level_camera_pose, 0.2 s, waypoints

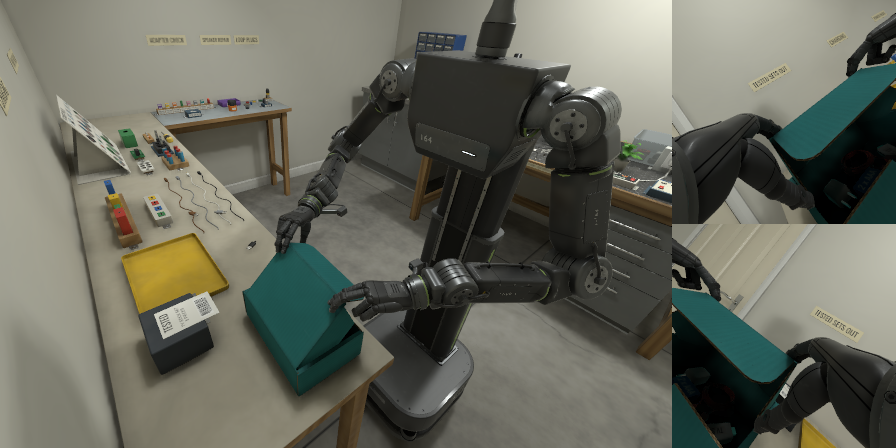R -86 473 570, -22 75 -62, -40 -65 -65, 75, tips 14 -5 104, 20 83 105, 6 83 105, -9 33 56, -18 32 50. L 48 474 393, -65 76 -5, 73 65 21, 75, tips 15 5 104, 20 -84 105, 5 -83 106, -8 -34 56, -18 -33 50. Base. Camera 627, 3 57 82, 100 -4 0
R478618392478575438460435435075t500500500i500500500m500500500r500500500l500500500 L512618348435576495573565521075t500500500i500500500m500500500r500500500l500500500 B500500500

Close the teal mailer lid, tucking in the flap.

R480621394478576439460436434074t500501500i500498500l500501500 L514621349436576495574564521074t498500500i499503501l500500501
